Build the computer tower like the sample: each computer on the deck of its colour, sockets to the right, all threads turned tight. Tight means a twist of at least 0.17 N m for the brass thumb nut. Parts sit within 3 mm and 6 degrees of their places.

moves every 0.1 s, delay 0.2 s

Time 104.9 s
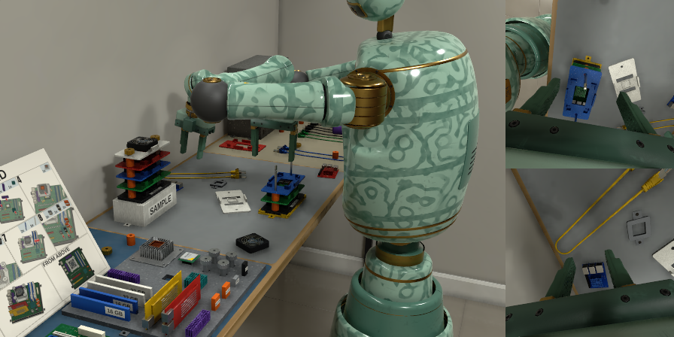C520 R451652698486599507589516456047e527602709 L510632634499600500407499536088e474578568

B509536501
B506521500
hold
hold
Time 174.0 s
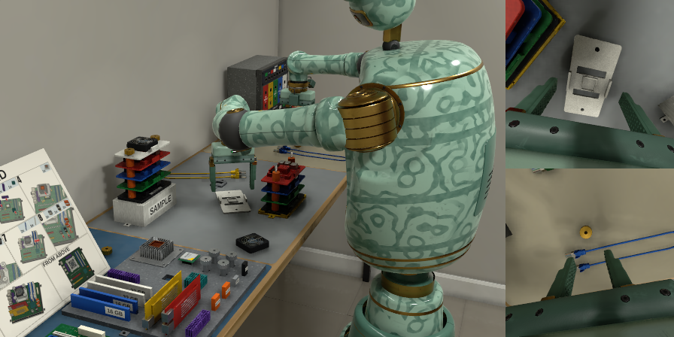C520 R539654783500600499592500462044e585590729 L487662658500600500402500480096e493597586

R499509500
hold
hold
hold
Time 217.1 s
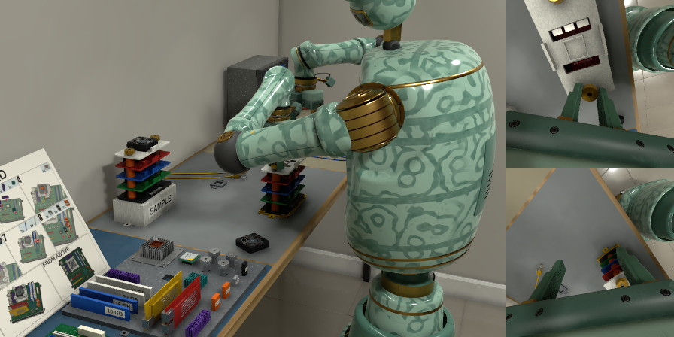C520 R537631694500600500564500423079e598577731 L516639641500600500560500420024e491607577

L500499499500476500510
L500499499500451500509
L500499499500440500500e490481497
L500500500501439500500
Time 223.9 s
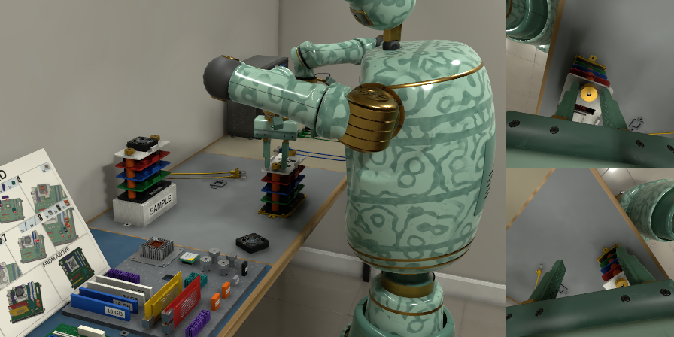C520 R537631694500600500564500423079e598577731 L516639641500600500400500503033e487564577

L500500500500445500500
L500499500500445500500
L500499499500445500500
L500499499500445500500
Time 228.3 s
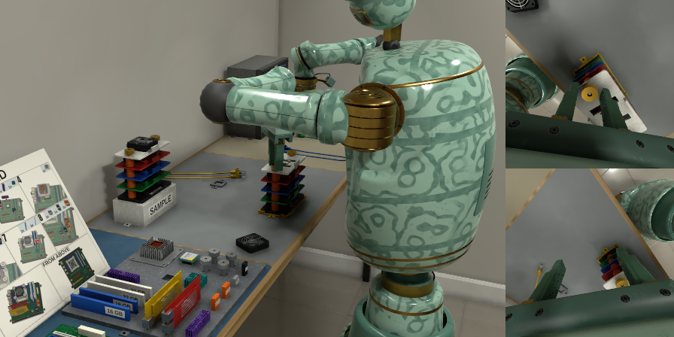C520 R537631694500600500564500423079e598577731 L516639641500600500450500587033e484576576

L501500500500444500500
L500500500500444500500
L500499499500445500500
L500499499500445500500
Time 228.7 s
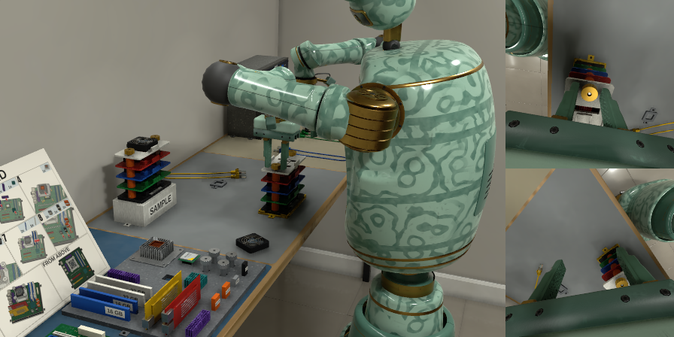C520 R537631694500600500564500423079e598577731 L516639641500600500403500523033e486567577

L500499499500444500500e506482503
L500499500501445500500
L500500500501445500500
L500500499500445500500
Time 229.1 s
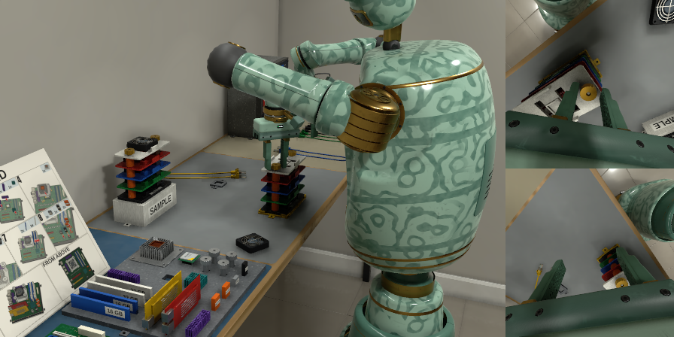C520 R537631694500600500564500423079e598577731 L516639641500600500417500444033e489558578

L501499499500445499500
L500499500500444500500
L500499500500452500486
L500499500501491500500
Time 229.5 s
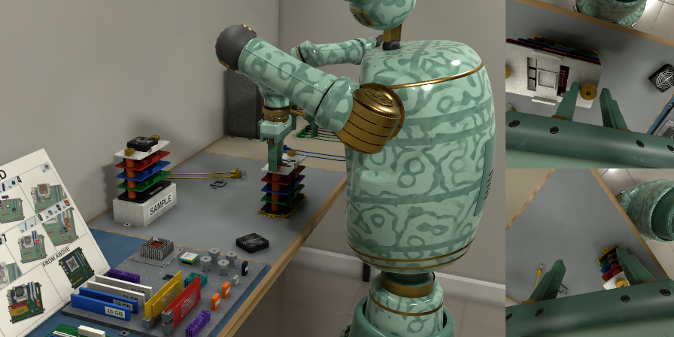C520 R537631694500600500564500423079e598577731 L516639641501600500485500401033e494549581

L501499499500532500500
L501499499500552500500
L500499500500555500500
L501499499500556500500
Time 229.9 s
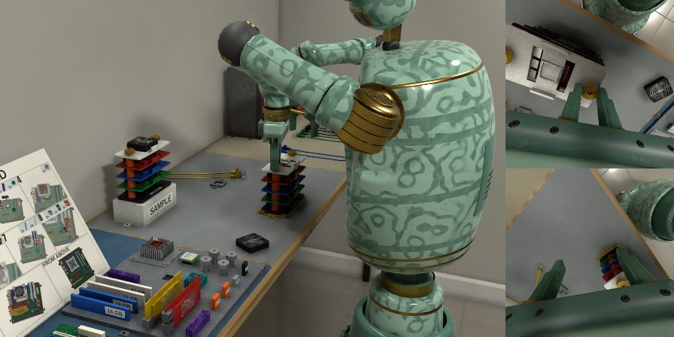C520 R537631694500600500564500423079e598577731 L516639641500600500462500408023e492552580

L500499499500556500500
L500499499500556500500
L500499499500556500500
L500499498499555500500
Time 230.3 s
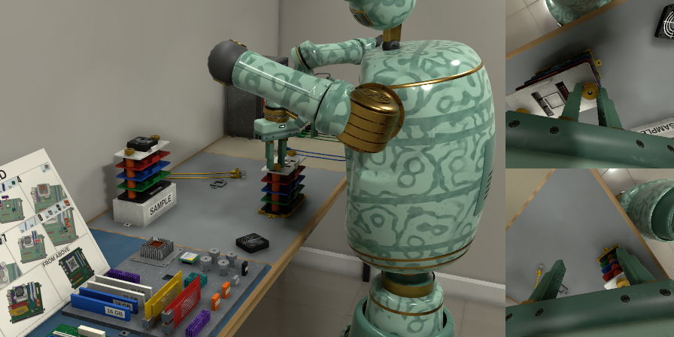C520 R537631694500600500564500423079e598577731 L516639641500600501406500466023e488561578

L500499498499555500500
L500499499500555500500
L500499499500556500500
L500499499500555500500
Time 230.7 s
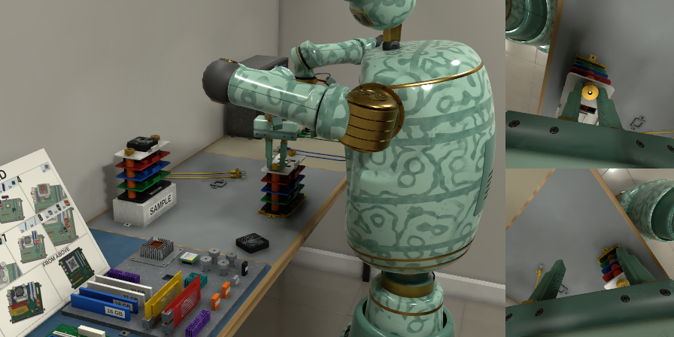C520 R537631694500600500564500423079e598577731 L516639641501600500411500546023e485570576

L500499499500556500500
L499499499500556501500
L499499499500555501500
L500499499500555500500
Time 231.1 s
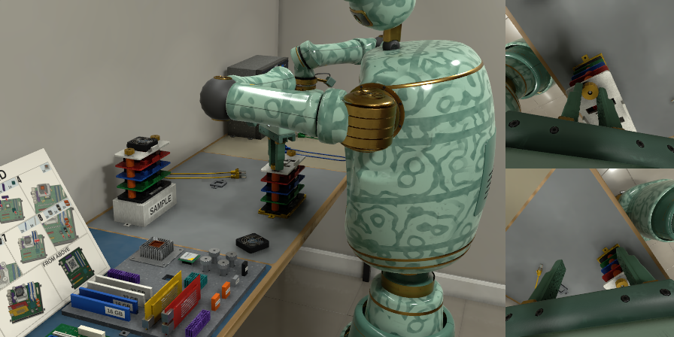C520 R537631694500600500564500423079e598577731 L516639641501600500473500596023e484579576

L500499499500556500500e501523499
L500499500500555500500
L501499500500555500500
L501499500500555500500
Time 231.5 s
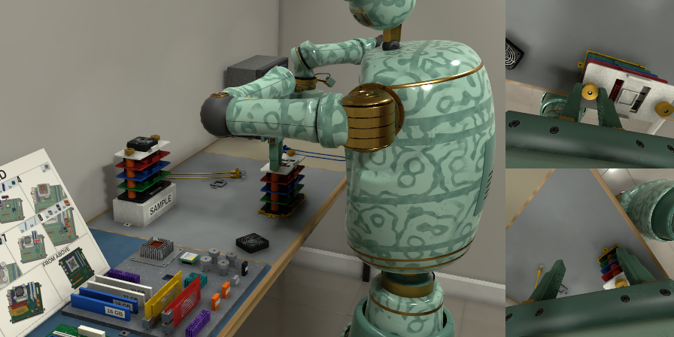C520 R537631694500600500564500423079e598577731 L516639640501600500552500585023e485588575

L501499500501552500500e505520501
L501499500501533500500
L501499500500512500500
L501499501500502500500
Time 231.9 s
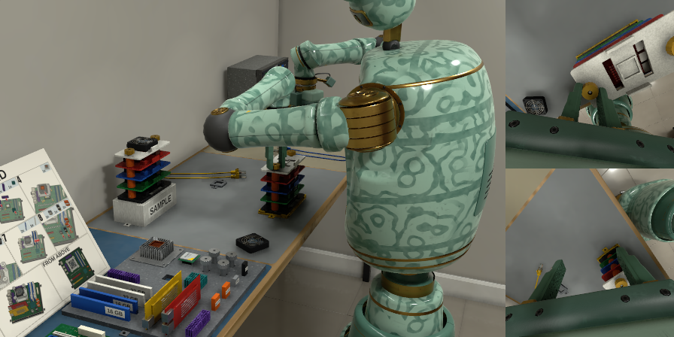C520 R537631694500600500564500423079e598577731 L516639640500600500594500534023e486595575

hold
hold
L500499500500477500510
L500499500500454500500
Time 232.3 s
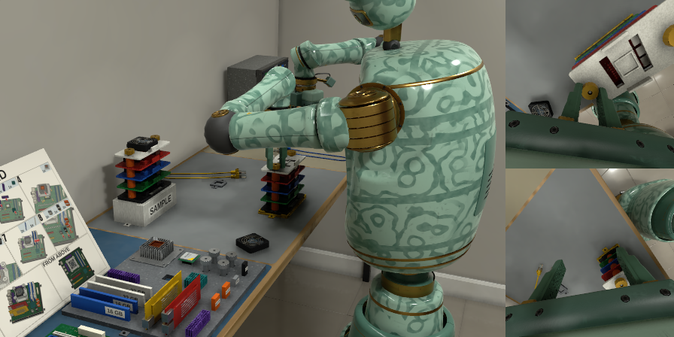C520 R537631693500600500564500423079e598577731 L516639640500600500595500532023e486595576

L500499500500445500500e496482499
L500500500500444500500
L500500499500444500500
L500499499500445500500
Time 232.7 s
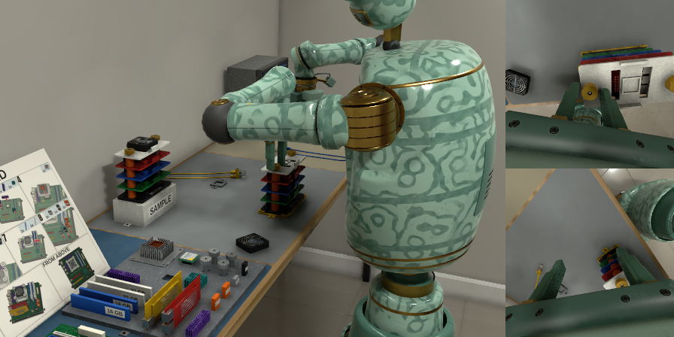C520 R537631694500600500564500423079e598577731 L516639641500600500548500587033e485588576

L501499499500445500500
L501500500500445500500
L500500500500445500500e500483500
L500499499500445500500
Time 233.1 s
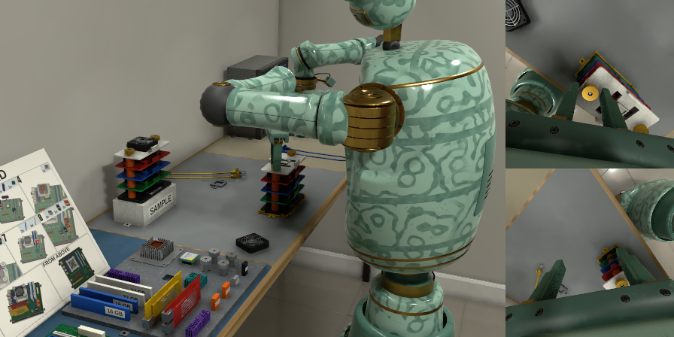C520 R537631694500600500564500423079e598577731 L516639641500600500469500595033e484578576

L500499499500445500500
L500499500500445500500
L500500500500446500500
L500500499500445500500
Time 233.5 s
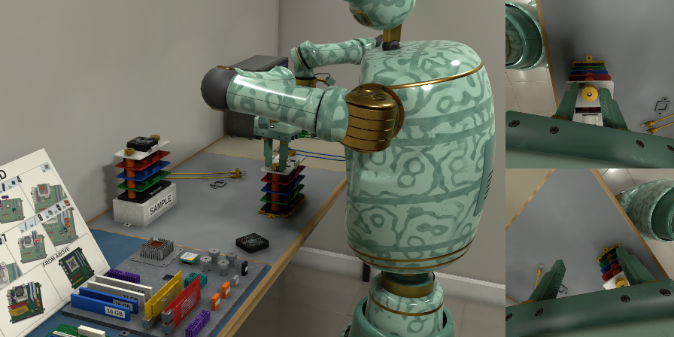C520 R537631694500600500564500423079e598577731 L516639641500600500409500542033e485569577

L500499499500444500500
L501499500501444500500
L501499500501445500500
L500499499500444500500
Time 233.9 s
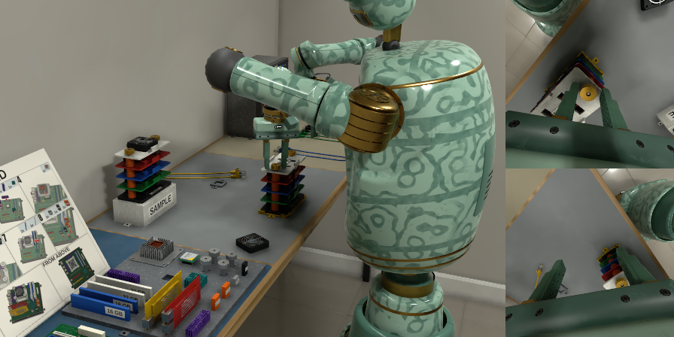C520 R537631694500600500564500423079e598577731 L516639641500600500407500463033e488560578

L500499499500445500500
L500499500500446500500
L500499500500445500500
L500500500500452500479
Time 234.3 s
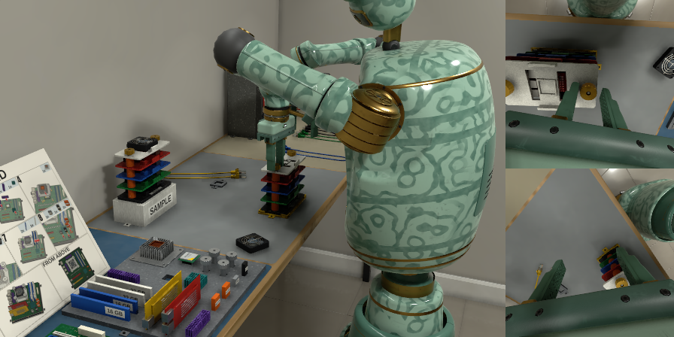C520 R537631694500600500564500423079e598577731 L516639641500600500464500407033e493550580

L500500499500493500500
L501499499500536500500
L501499500500557500500
L500499500500560500500
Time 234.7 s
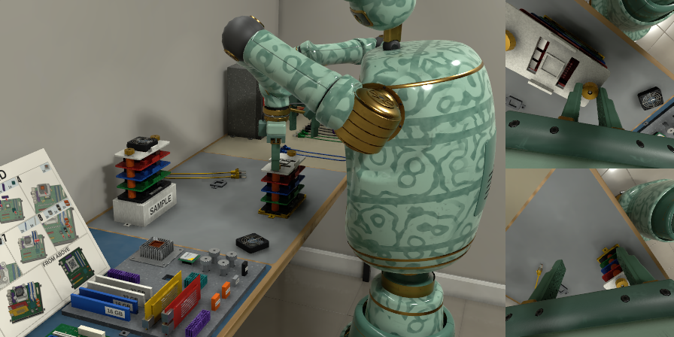C520 R537631694500600500564500423079e598577731 L516639641500600500478500402023e494549581

L500499499500559500500
L500499499500560500500
L500499499500559500500
L500499499500559500500
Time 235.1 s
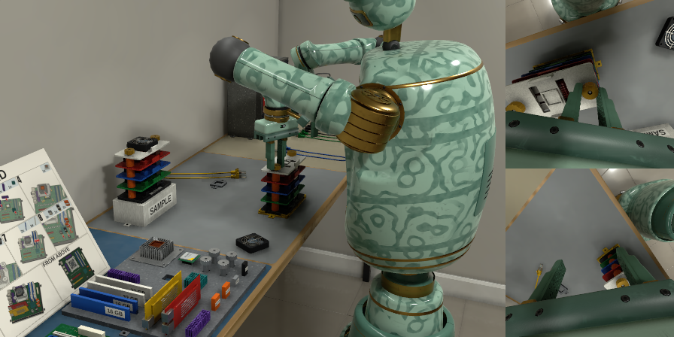C520 R537631694500600500564500423079e599577731 L516639641500600500410500456023e488560578

L500499499499559500500
L500499499499559500500
L500499498500551500500
L500499498500541500500
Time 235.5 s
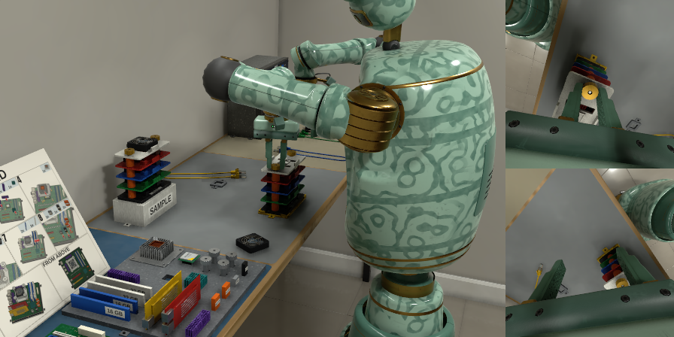C520 R537631694500600500564500423079e598577731 L516639641501600500409501541023e485569577

L500499499500537500500
L500499499500536500500
L500499499500536501500e499516499
L500499499500535501500
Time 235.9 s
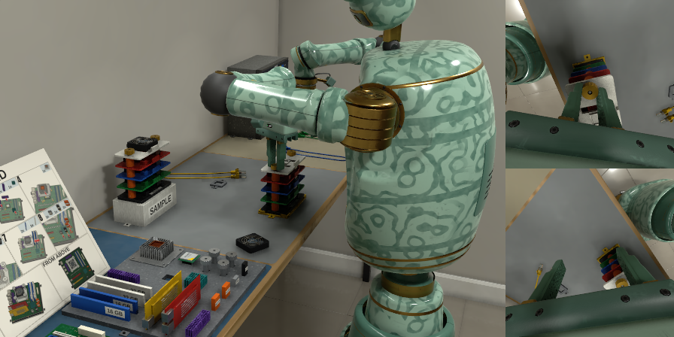C520 R537631694500600500564500423079e598577731 L516639641501600500445500584023e484576576

L500499499500494500500
hold
hold
hold
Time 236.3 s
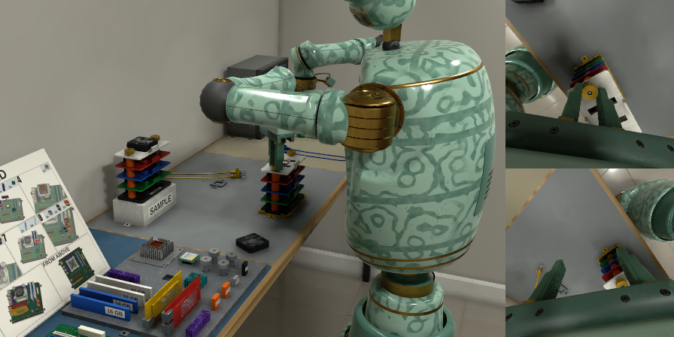C520 R537631694500600500564500423079e598577731 L516639641501600500453500588023e484577576

hold
L500499500500508500500
L500499500500517500500
L501499500500522500500
L501499500500523500500
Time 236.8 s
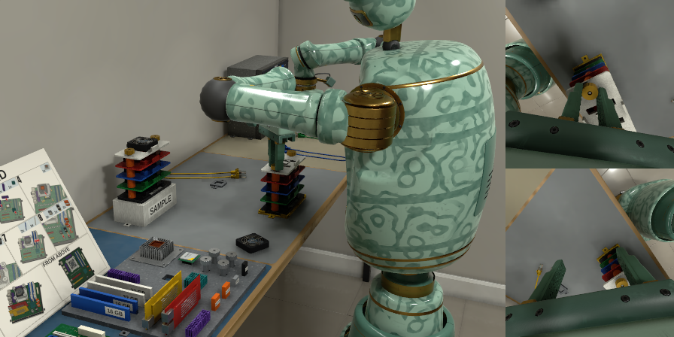C520 R537631694500600500564500423079e598577731 L516639641501600500460500592023e484578576

L501499500500524500500
L500499500500522500500
L500499500500514500500
hold
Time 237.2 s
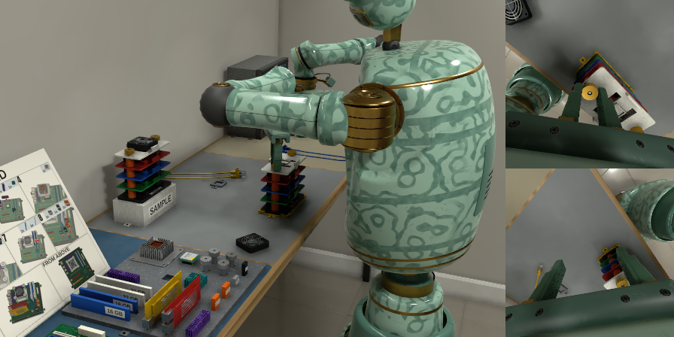C520 R537631693500600500564500423079e598577731 L516639641501600500491500600023e484582576

hold
L501499500501502500513
hold
L500499500500501500500
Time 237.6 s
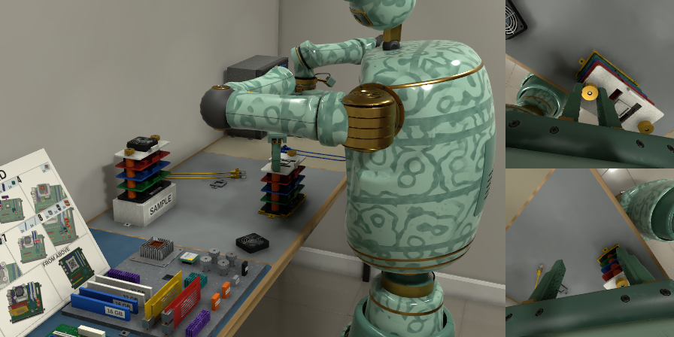C520 R537631694500600500564500423079e598577731 L516639641501600500498500600023e484582576

hold
L500497499
L498485498
R500499497 L492472496
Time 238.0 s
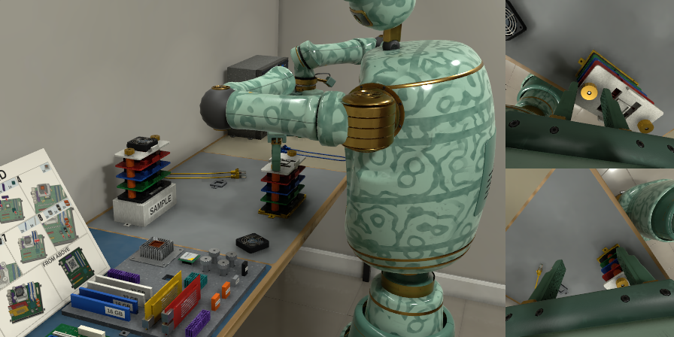C520 R537631694500600500564500423079e598577731 L516639641501600500500500600036e484582576

R495495483 L478471490
R489491466 L464477485
R484489455 L456481482
R482487449 L454482481
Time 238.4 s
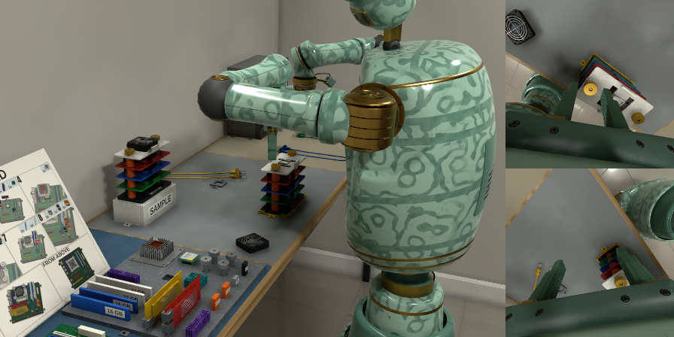C520 R535630689500600500563500423079e591576731 L509629638501600500500500600036e482575569

R483487448500501500500 L456483481
R483487448 L456483482
R483490448 L456483482
R482493447 L458483483
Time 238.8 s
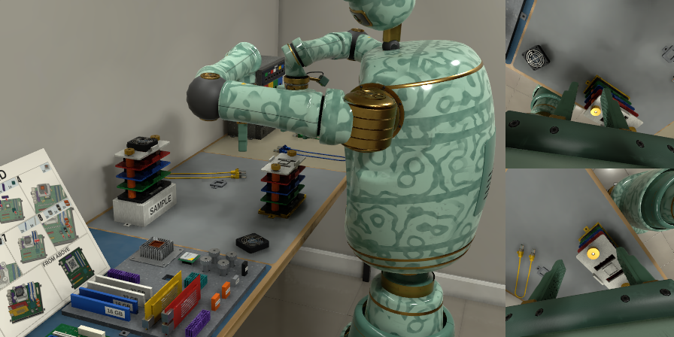C520 R527625667500600501563501422079e567569724 L490621630501600500500500600036e478572558

R482499446 L465486485
R482504446 L473490488
R482511448 L485494494
R482517449499501500500e461511457 L495497498
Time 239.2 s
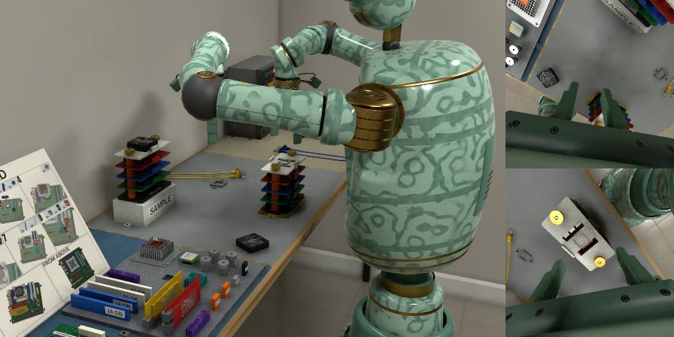C520 R520623645500600501563501422079e546565708 L473615623502600500500500600036e477570552

R483523450e465518457
R484527451e470521457
R484528453e475523457
R483529453
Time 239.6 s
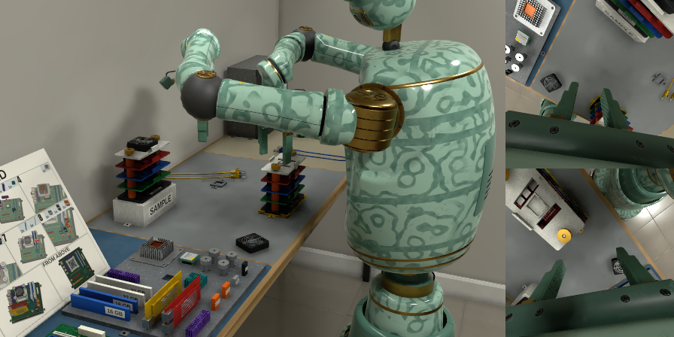C520 R512631623501600501562500422079e531570690 L470614622501600500500500600036e477570551

R484529455
R484531455
R485532459499501501500
R487535465
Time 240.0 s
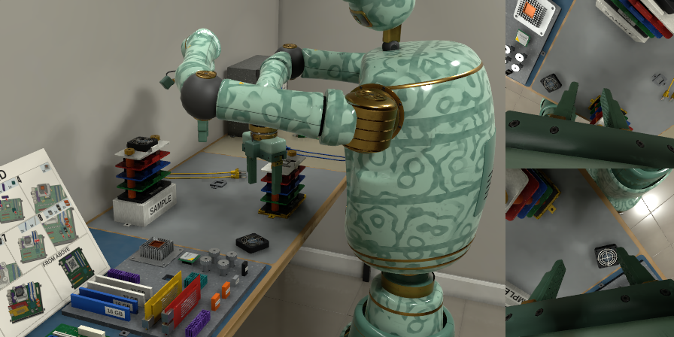C520 R505643604501600501562500422079e523580670 L470614622501600500500500600036e477570551

R492535480
R497533493
R499520500
hold
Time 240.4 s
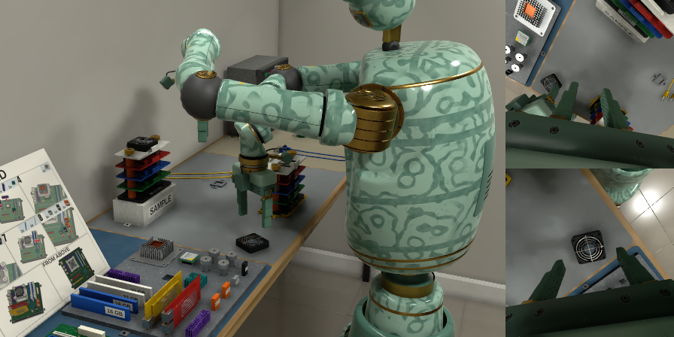C520 R501658592501600501562500421079e522590659 L470614622501600500500500600036e477570551

hold
R501500500
R500501500
R499508501500499500500
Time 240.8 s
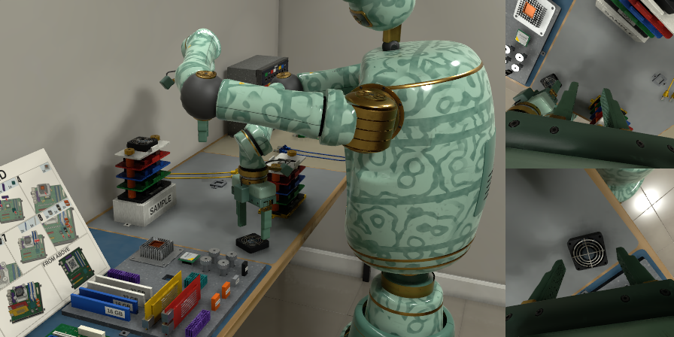C520 R501661592500600500562500421079e522592659 L470614622501600500500500600036e477570551

R498515501
R499517500
R499514500
R500508500
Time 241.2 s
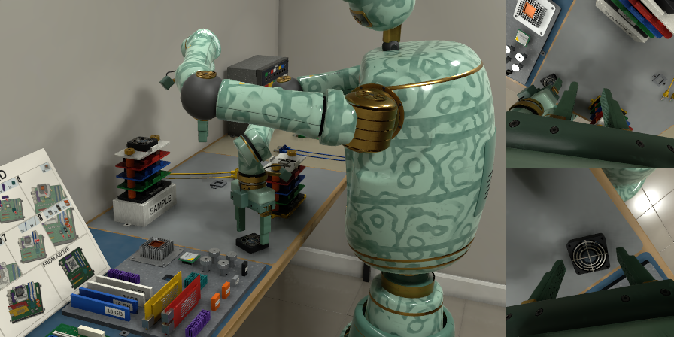C520 R500667592500600500562500422079e523595658 L470614622501600500500500600036e477570551

hold
hold
hold
R501499500500500500468
hold
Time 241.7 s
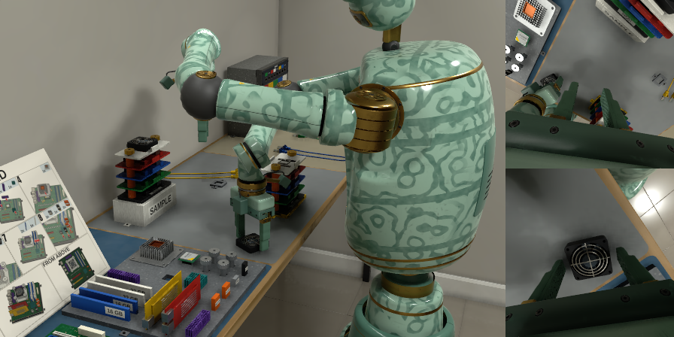C520 R500669592500600500562500422079e523597658 L470614622501600500500500600036e477570551

hold
R500500500
R500492500
R500477500
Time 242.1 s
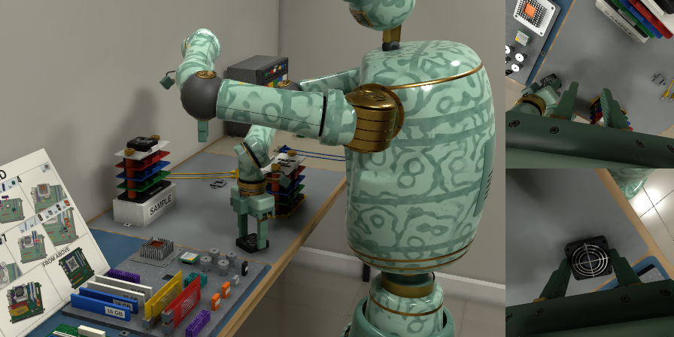C520 R500669592500600500562500422059e523597658 L470614622501600500500500600036e477570551

R501466501
R502462502500499500500
R504462509500497500500e499478514
R508464521500495500500
